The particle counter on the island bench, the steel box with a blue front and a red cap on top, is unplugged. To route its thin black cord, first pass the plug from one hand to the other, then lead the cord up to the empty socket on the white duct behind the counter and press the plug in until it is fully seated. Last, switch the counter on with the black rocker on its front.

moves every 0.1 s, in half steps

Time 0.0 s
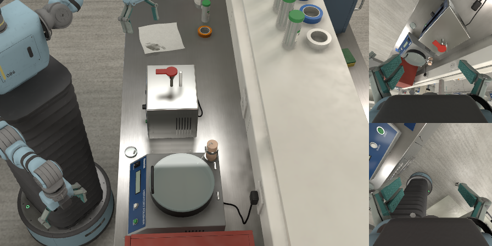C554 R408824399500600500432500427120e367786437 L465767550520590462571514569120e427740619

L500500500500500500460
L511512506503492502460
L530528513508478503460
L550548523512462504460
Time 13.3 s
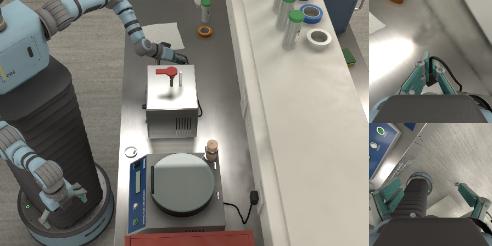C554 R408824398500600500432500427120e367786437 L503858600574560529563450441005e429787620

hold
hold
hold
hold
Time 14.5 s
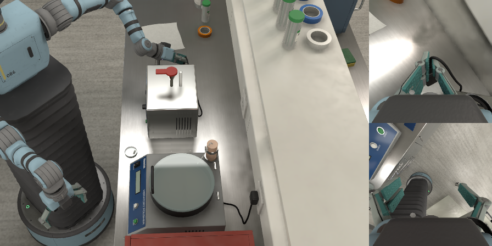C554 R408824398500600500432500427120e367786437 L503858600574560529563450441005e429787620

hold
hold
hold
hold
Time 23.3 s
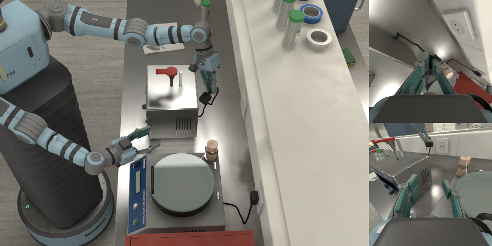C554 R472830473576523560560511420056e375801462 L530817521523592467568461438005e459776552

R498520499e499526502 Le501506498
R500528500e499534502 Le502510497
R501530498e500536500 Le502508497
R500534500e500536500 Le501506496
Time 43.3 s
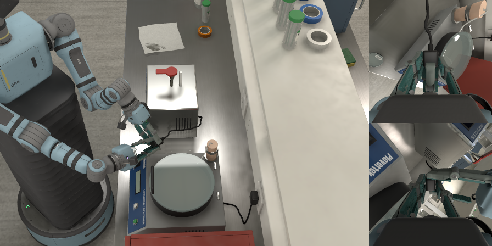C554 R473837471576522561476422558027e375812461 L475835476549581467561442447035e415832521

hold
R497500500
hold
hold
R487496490
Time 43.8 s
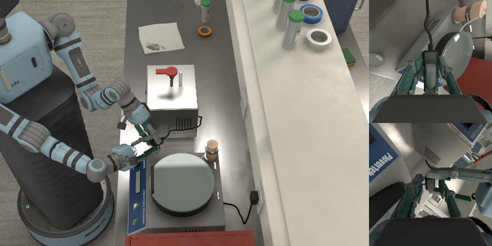C554 R473837471576522561476422558038e375812461 L475835476549581467561442446035e415833521

R468490476
R447488460500498500532 L502496501506506495500
R433492449 L510494503516516489500
R425496443 L521492508529526485500
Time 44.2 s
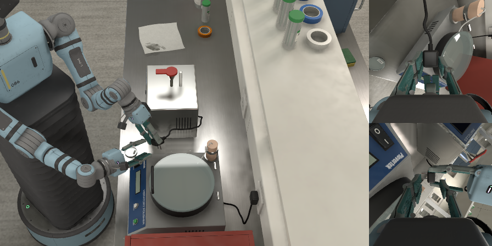C554 R463835463576523561476423559049e368822460 L476835476550581469556442440035e416832521

R422500441 L530492513540534480500
R428502446 L540490517548542479500
R439502451 L548488523558548476500
R461500468 L554488525562550477500
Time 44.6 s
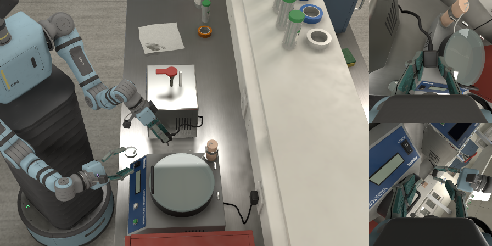C554 R448836451576523561476423559070e359829454 L484833480554582482526463411035e421828520

R480500487 L558486529568552479500
L558486529570550483500
L560486527571550486500
R500500500 L558486526568552489500
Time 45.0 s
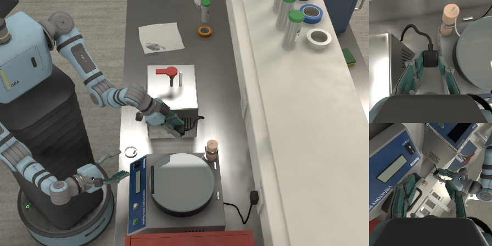C554 R446836450576523562476422558070e357830453 L497831486561579502488512401035e427821518

L557486528569556492500
L554486525566558495500
L552486524565558497500
L552486524566562499500
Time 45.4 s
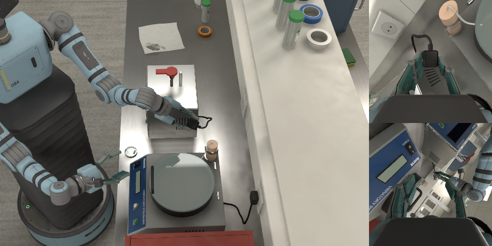C554 R446836450575522562476422558070e357830453 L509829491566574514453555431035e433816519

L550488523564562501500
L549490522563562500500
L548490523563562500500
L549490525564562498500
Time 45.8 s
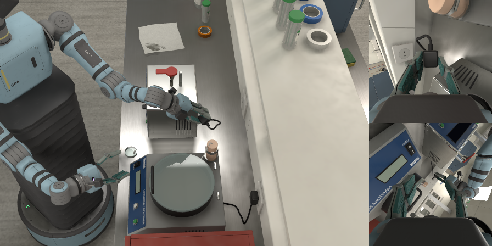C554 R446836450575522562476422558070e357830453 L519827496571568517433573490035e437814523

L548492526565560497500
L548494526566556495500
L547496528569556495500
L544498528565550494500
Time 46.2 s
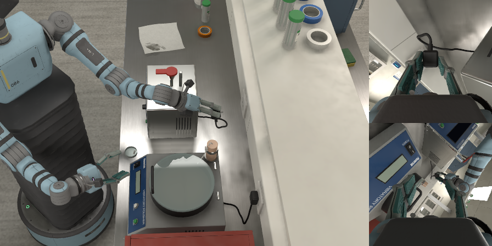C554 R446836450575522562476422558070e357830453 L530826502579559516443563552035e440815527

L541500526560544493500
L535500524555538494500
L529500522550534493500
L526498519548532493500
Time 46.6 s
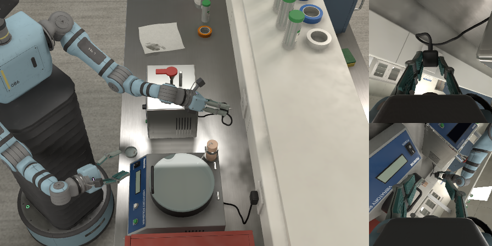C554 R446836450575522562476422558070e357830453 L538827507586549514466535587035e442817532

L524498521548528493500
L523500520543526493500
L518500516538522493500
L512500511528516496500
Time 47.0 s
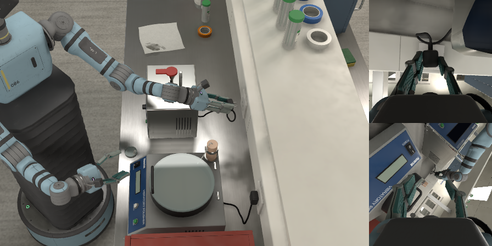C554 R446836450575522562476422558070e357830453 L543827511591540512485506599035e442819537

hold
L499498502
hold
hold
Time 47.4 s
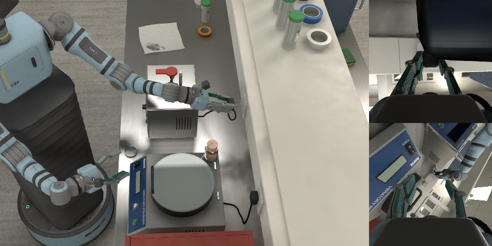C554 R446836450575522562476422558070e357830453 L543827512591539511488500599035e442820538

hold
hold
R502500501 L502500501
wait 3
R499500502 L505502504501504498500
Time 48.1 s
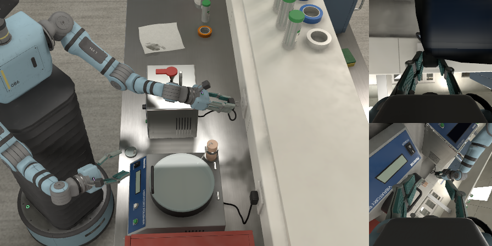C554 R446836450575522562476422558070e357829453 L544827512591539511488500599035e443820538

L511504506502508494500
L512506507502508494500
L511504506501506496500
L512502504501504496500
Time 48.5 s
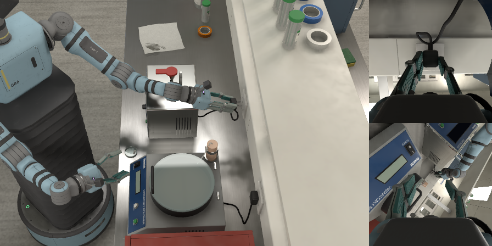C554 R446836450575522562476422558070e357830453 L546828513593536507493499600035e443821541

L513500502499504494500
L517500500499504494500
L522498501501502496500
L523496502
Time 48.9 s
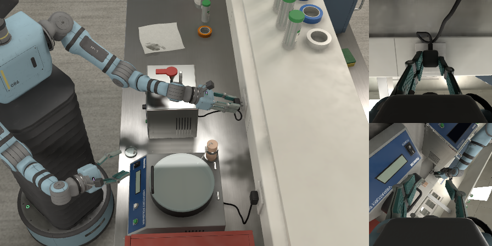C554 R446836450575522562475422558070e357830453 L550829513594533505495499600035e445819541

L523496502
L529496502501500496500
R506502499 L532498501
L529498502
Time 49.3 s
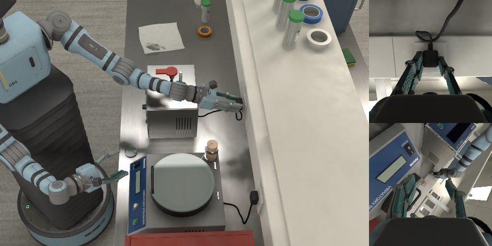C554 R445835450576522562475423558070e357830453 L552829513594535505495499600035e447814539

hold
L514498501
L506498502
L499498502
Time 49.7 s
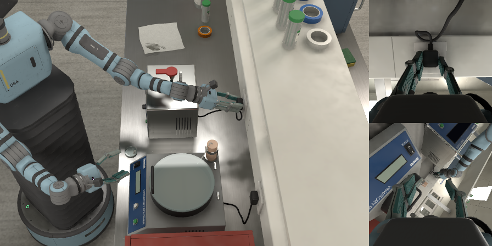C554 R446836450575522562475422558070e357829453 L552829514594534505495500600035e446816540

L493498500
L493498500
L493498500
hold
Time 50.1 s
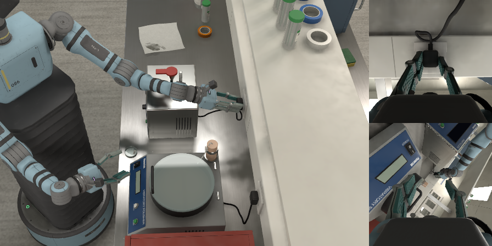C554 R446836450575523562476422558070e357830453 L552829514594533504495500600035e446817541

hold
L496498499
L500498500501498498521
hold
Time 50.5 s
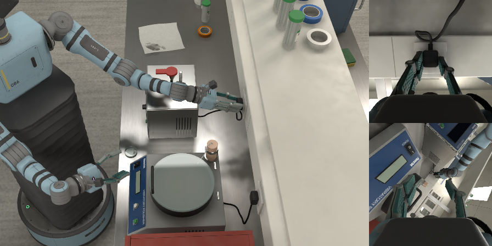C554 R446836450575522562475422558070e357830453 L552829514594533505495500600036e446816540

hold
hold
L498500499
L482496497499494504500
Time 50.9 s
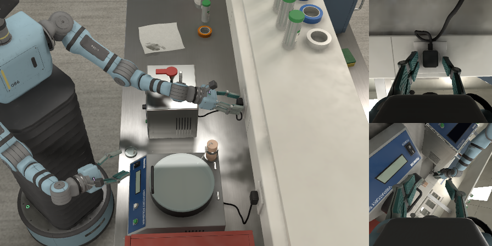C554 R446836450575522562476422558070e357829453 L552829514594533505495499600056e446817540

L463494492498488509500
L451490488497482508500
L444484485492480501500
L432472484481488486500
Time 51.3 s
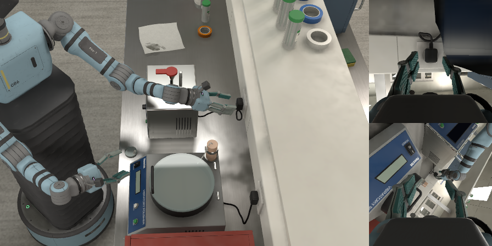C554 R446836450575522562475422558070e357829453 L543826511592537514484503599056e442820536

L417460487472500471460
L398458493468512466460
L387458497470520467460
R499498502500502500500 L382460496477530465463
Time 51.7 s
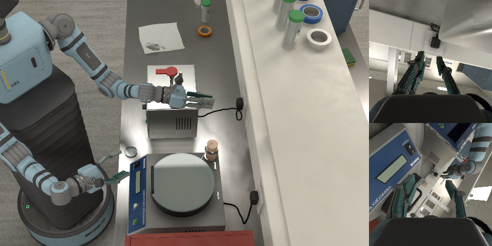C554 R446836450575522562475422558070e357829453 L522818509598518501494527596018e427838544

L378460496483538460500
L379462501490538457500
L377464507497536455500
L377476517504532455500
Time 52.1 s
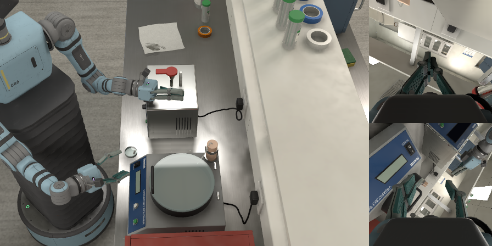C554 R446836450576522562476422558070e357830453 L495810509596488473529531591000e406850562

L375490523509528459500
L377514527514526468500
L383538529517522480500
L396562532518520496500
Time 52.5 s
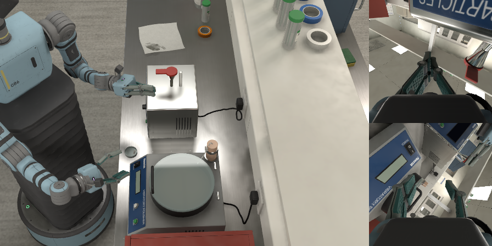C554 R446836450576522562476422558070e357830453 L469813515585472455550514585000e384850584

L409580537517516510500
L427592543514512525500
L439600551509504537500
L455602563505494544500
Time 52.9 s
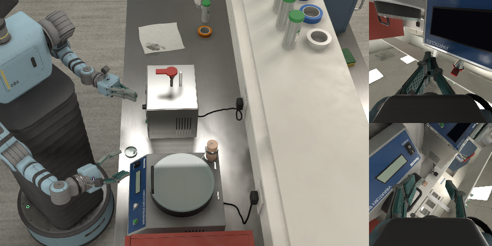C554 R446836450576522561476422558070e357830453 L452832525584491446555515582000e365838602

L468602576500484550500
L485600586495470554500
L500596590493458552500
L511586586493452550500
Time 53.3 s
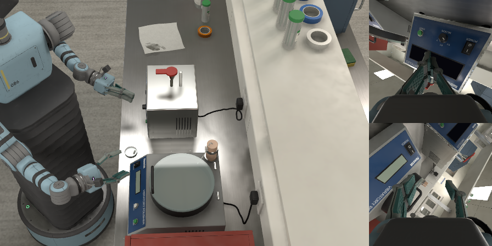C554 R446836450576522561476422558070e357830453 L448853542590522462529534589000e359830610

L516570575493450542500
L515552556496456532500
L510540540496466525500
L503522522498480513500
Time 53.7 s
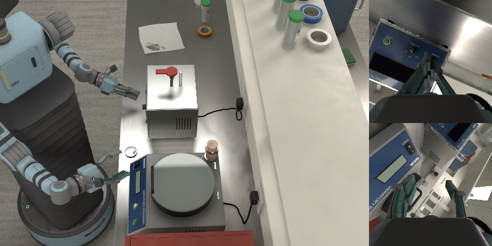C554 R446836450576522561476422558070e357830453 L451864554590543488493541591000e362832608

hold
hold
L500500500
L503500500
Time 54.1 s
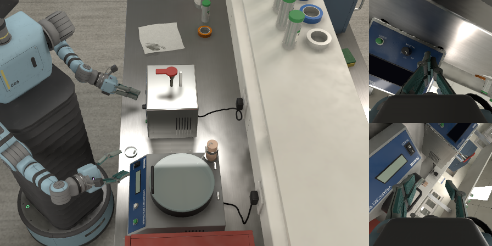C554 R446836450576522561476422558070e357830453 L451865555589544491489542590000e362833607

L516502499502498501500
L527502500
L527500500
L522500501
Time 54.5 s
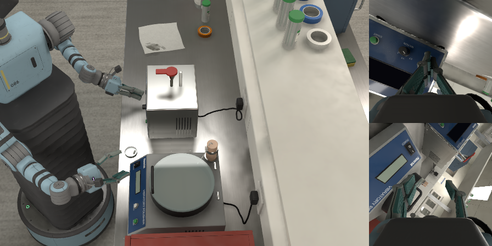C554 R446836450576522561476422558070e357830453 L456866555589545491488541590000e369835609

L517500500
L517500500
L517500500
L513500500
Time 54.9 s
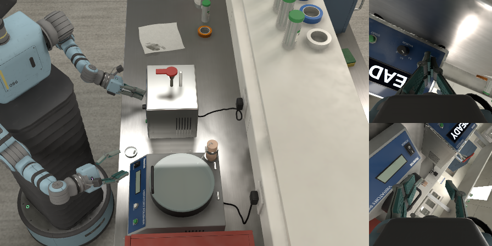C554 R445835450576522561476422558070e357830453 L457865556589545492488541590000e372835610

L496502499
L474502498499500502540
L455502496499500502540
L447498497500500500540
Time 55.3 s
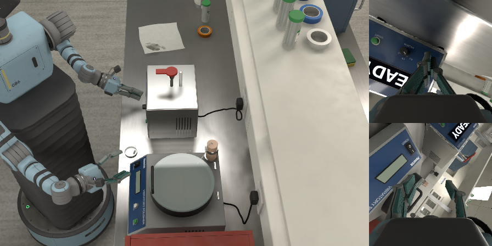C554 R447836450576523561476422558070e357830453 L453866555589546492487541590000e363834606

L464498498501500498540
L487498500500502500540
L502502501499502502540
L503502502500500500537
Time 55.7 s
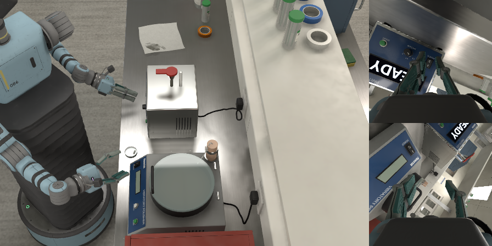C554 R446836450576522561476422558070e357830453 L448865555589545491488541590032e358833605

hold
L498500499500500500500
hold
hold
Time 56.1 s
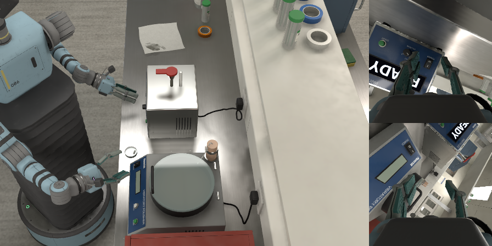C554 R446836450576522561476422558070e357830453 L448866555589545492488541590050e357833604

hold
hold
hold
hold
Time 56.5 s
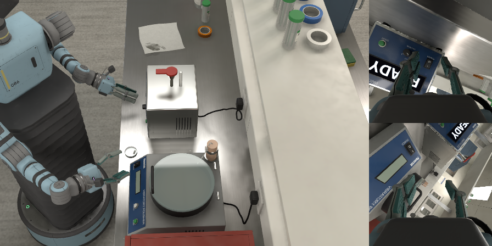C554 R446836450576522561476422558070e357830453 L448866555589545492488541590050e357833604

hold
hold
hold
hold
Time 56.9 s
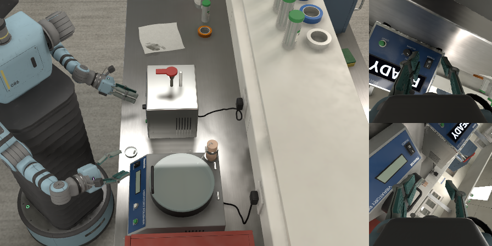C554 R446836450576522561476422558070e357830453 L448866555589545492488541590050e357833604

hold
hold
L500500500
hold
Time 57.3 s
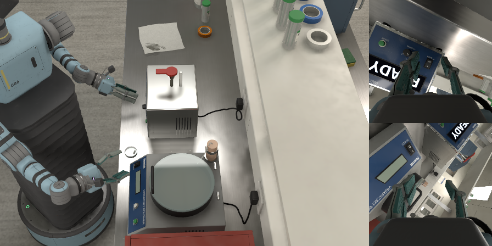C554 R446836450576522561476422558070e357830453 L448866555589545492488541590050e357833604

hold
hold
hold
hold
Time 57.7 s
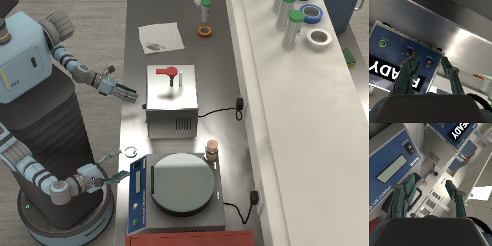C554 R446836450576522561476422558070e357830453 L448866555589545492488541590050e357833604

done
